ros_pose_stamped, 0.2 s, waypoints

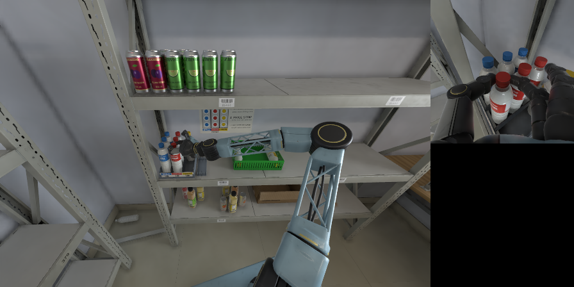R 777 223 1154, 72 64 -28, 67 -75 0, 22, tips 0 -23 175, 30 95 176, 0 22 177, -30 95 177. Base. Head -15 34. Camera 25 180 1651, 80 -22 -56, -27 -96 0
pose: {position: {x: 0.7767, y: 0.2230, z: 1.1541}, orientation: {x: -0.746, y: -0.285, z: -0.562, w: 0.213}}
gripper: {position: 0.0220}
thumb: {thumb_x: 0.0000, thumb_y: -0.0229, thumb_z: 0.1747}
index: {index_x: 0.0303, index_y: 0.0949, index_z: 0.1762}
middle: {middle_x: 0.0000, middle_y: 0.0223, middle_z: 0.1773}
ring: {ring_x: -0.0303, ring_y: 0.0948, ring_z: 0.1765}
base: {forward: 0.0000, left: 0.0000, turn_left: 0.000}
head: {pan: -0.270, tilt: 0.595}

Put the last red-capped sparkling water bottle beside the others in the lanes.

pose: {position: {x: 0.7769, y: 0.2229, z: 1.1600}, orientation: {x: -0.747, y: -0.285, z: -0.562, w: 0.213}}
gripper: {position: 0.0075}
thumb: {thumb_x: 0.0000, thumb_y: 0.0059, thumb_z: 0.1619}
middle: {middle_x: 0.0000, middle_y: -0.0218, middle_z: 0.1532}
ring: {ring_x: -0.0303, ring_y: 0.0948, ring_z: 0.1766}
